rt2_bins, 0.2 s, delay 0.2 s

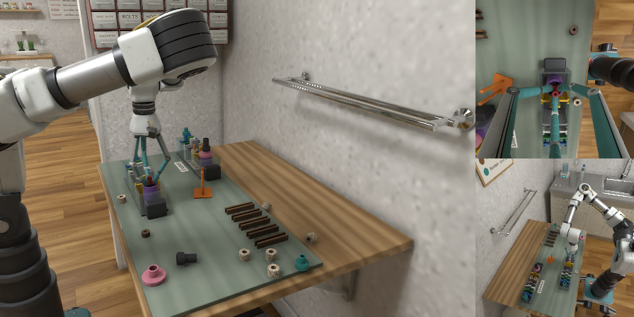R 372 -21 883, -1 1 -100, -87 50 2, 9, tips 0 -10 198, 9 6 199, -10 6 199. Base. Camera 186 -972 1332, 41 83 -38, 90 -44 0

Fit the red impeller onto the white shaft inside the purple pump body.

0 128 128 131 128 128 128 239 128 128 127 127 128 127 129 127 127 128 128 128
